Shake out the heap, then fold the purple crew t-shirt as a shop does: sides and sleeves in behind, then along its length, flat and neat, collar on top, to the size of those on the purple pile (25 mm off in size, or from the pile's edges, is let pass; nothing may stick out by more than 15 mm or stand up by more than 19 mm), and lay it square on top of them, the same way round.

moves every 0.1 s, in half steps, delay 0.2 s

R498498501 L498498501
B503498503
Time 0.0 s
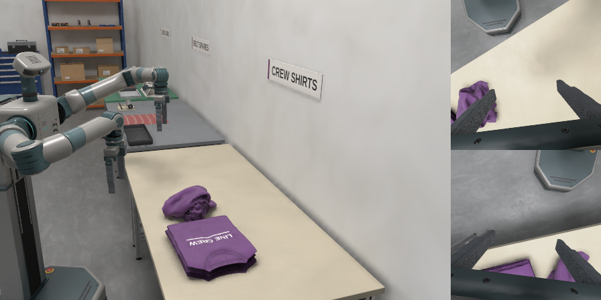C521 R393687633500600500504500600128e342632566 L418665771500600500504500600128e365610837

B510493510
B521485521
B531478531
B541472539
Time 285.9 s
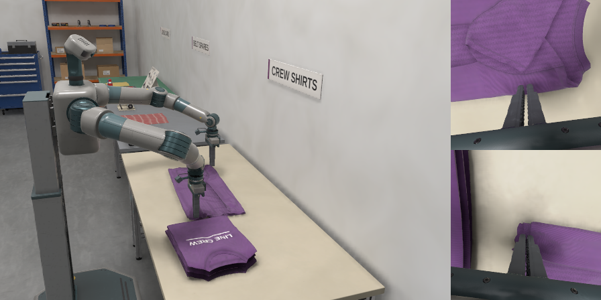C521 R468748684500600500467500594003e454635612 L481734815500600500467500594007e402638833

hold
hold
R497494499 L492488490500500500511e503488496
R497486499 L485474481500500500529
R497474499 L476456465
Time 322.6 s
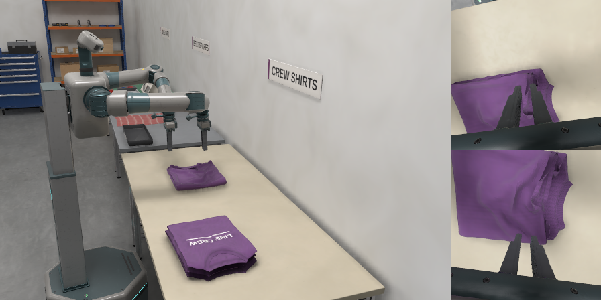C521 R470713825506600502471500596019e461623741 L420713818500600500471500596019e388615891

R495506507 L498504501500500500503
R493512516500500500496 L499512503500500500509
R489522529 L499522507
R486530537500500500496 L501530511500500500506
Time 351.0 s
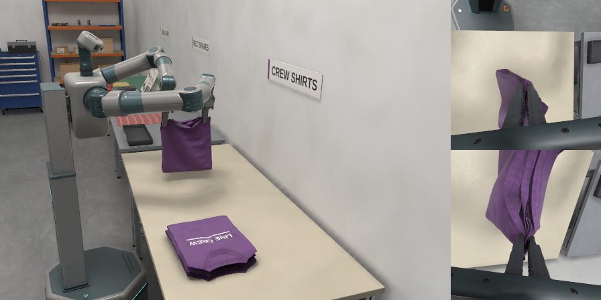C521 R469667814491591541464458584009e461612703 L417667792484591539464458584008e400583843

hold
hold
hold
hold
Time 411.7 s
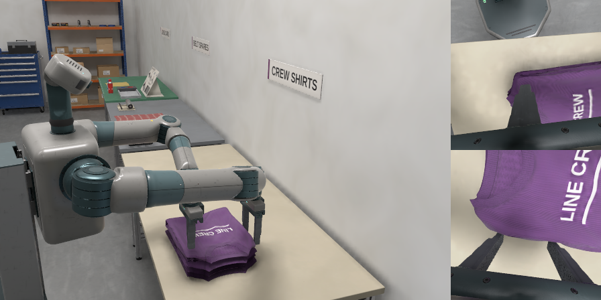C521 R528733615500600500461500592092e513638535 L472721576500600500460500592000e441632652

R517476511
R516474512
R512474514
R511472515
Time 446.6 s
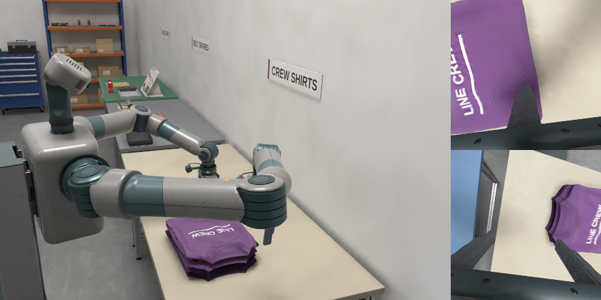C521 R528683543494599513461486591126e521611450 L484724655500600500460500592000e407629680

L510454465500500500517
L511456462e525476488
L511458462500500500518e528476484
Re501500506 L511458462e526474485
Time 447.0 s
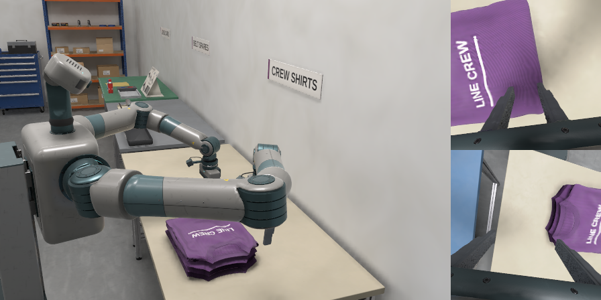C521 R528683543494599513461486591126e521611450 L485716651500600500460500592051e408625680

L513460461500500500518
L512460459
L513458461500500500518
L511458462
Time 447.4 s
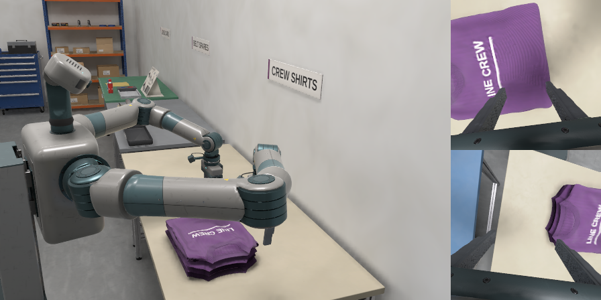C521 R528683543494599513461486591126e521611450 L488710645500600500460500592087e412620678

L511458462500502500515
L512458464
L510462465500500500508
L509468470
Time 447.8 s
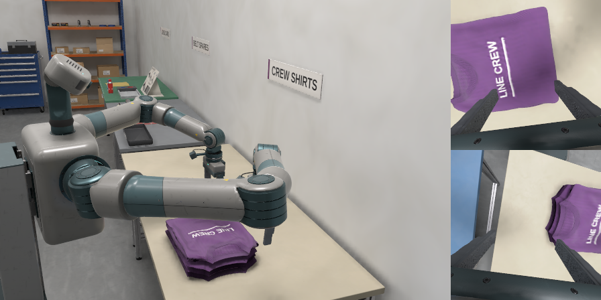C521 R528683543494599513461486591126e521611450 L490703639500600501461499592120e415617675

L505476476
L502484487
hold
hold
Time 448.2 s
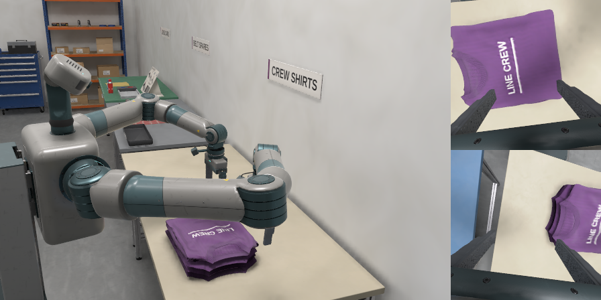C521 R528683543494599513461486591126e521611450 L492698634500600501460499592128e418614673

hold
L489494497
L479490491
L463486484
L452482476
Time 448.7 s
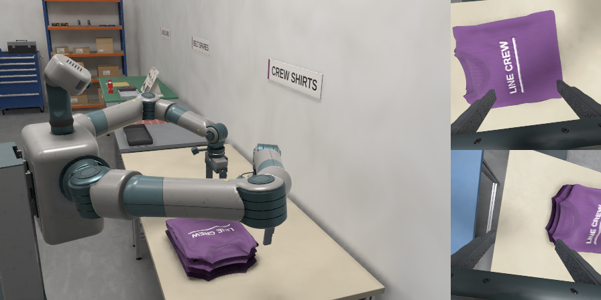C521 R528683543494599513461486591126e521611450 L492697633500600501461499592128e418613673

L443478472
L440476470
L440476470498500501500e476482514
L440478470e476484514
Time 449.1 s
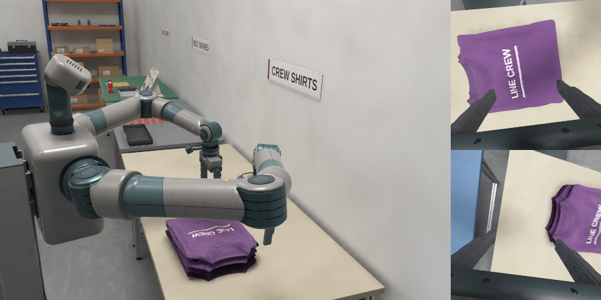C521 R528683543494599513461486591126e521611450 L486695629500600501461499592128e415611675

L440478470e478480510
L440478470
L440476470
L441476471
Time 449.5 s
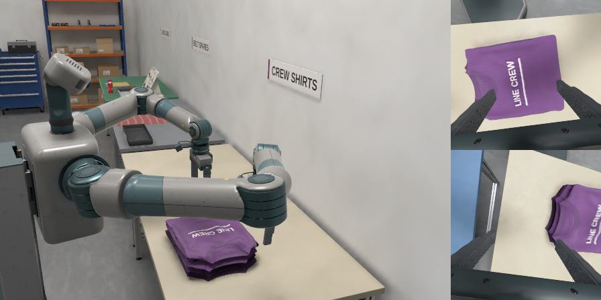C521 R528683543494599513461486591126e521611450 L476691624500600500461500592128e411608677

L449482474
L460486481
L475490489
hold
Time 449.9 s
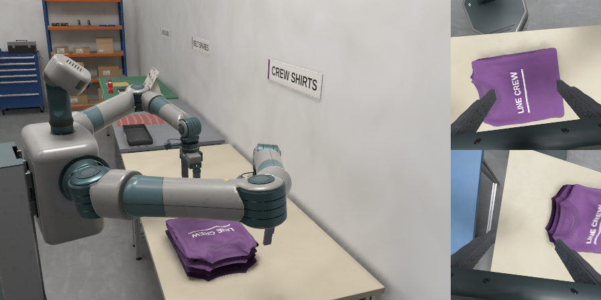C521 R528683543494599513461486591126e521611450 L467688620500600500460500592128e407605678

hold
hold
hold
hold
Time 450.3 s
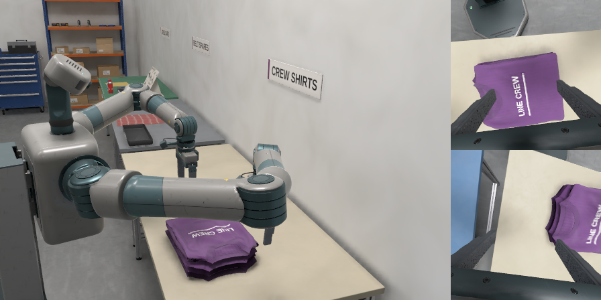C521 R528683543494599513461486591126e521611450 L464687618500600500460500592128e406605679

L497500499499500498500
hold
hold
hold
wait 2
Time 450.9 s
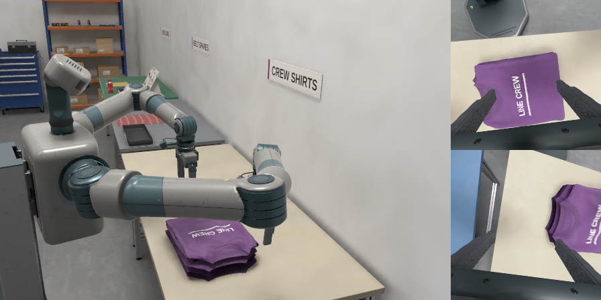C521 R528683543494599513461486591126e521611450 L464687618500600500460500592128e406605679

hold
hold
hold
hold
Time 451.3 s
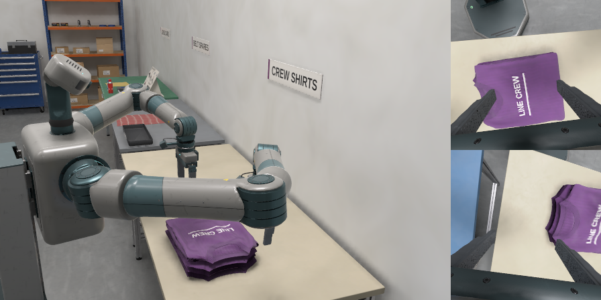C521 R528683543494599513461486591126e521611450 L464687618500600500460500592128e406605679

hold
hold
hold
hold
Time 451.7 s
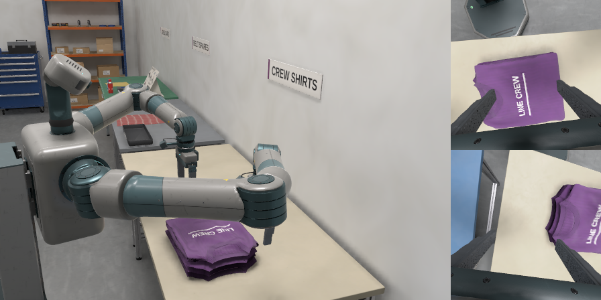C521 R528683543494599513461486591126e521611450 L464687618500600500460500592128e406605679

done
